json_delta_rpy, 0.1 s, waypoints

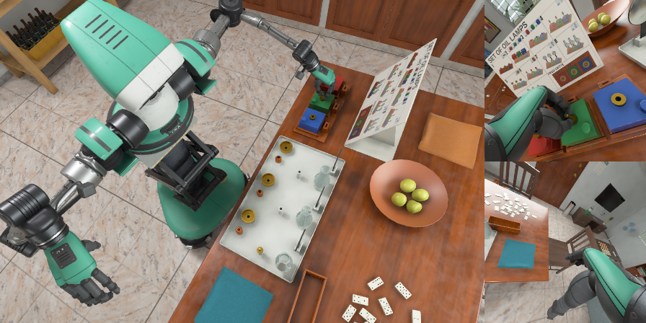R 397 -417 435, 0 0 -100, 94 -34 0, 96, tips 15 -12 123, 21 106 124, 4 106 125, -13 107 122, -28 104 102. L 427 550 93, 4 -1 -100, -95 -31 -3, 2, tips 15 -36 124, 24 -57 126, 6 -50 125, -10 -41 61, -22 -40 55. Base. Camera 755 -260 1092, -36 31 -88, 78 62 -10

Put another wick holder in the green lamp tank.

{"right": {"position": {"x": 0.1, "y": 0.0, "z": -0.3}, "thumb": {"thumb_x": 0.0, "thumb_y": 0.1, "thumb_z": 0.0}, "index": {"index_x": 0.0, "index_y": -0.1, "index_z": 0.0}, "ring": {"ring_x": 0.0, "ring_y": -0.1, "ring_z": 0.0}}, "left": {"position": {"x": 1.2, "y": -3.7, "z": 11.0}, "rotation": {"roll": 0.0, "pitch": 0.4, "yaw": 0.0}, "grip": 0.06, "thumb": {"thumb_x": 0.1, "thumb_y": 1.9, "thumb_z": 0.0}, "index": {"index_x": 0.0, "index_y": -2.1, "index_z": -0.2}, "middle": {"middle_x": 0.0, "middle_y": -2.8, "middle_z": 0.1}, "ring": {"ring_x": 0.3, "ring_y": 0.3, "ring_z": 0.3}, "little": {"little_x": 0.4, "little_y": 0.0, "little_z": -0.2}}, "base": {"forward": -0.1, "left": -0.2, "turn_left": 0.0}}
